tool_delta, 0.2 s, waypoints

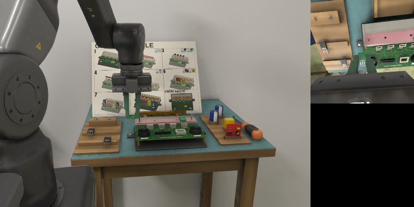R -68 276 761, 0 100 0, 100 0 10, 19. Base. Camera 360, 0 30 95, 100 0 0

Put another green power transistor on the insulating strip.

R517552501499500500481 B500500500
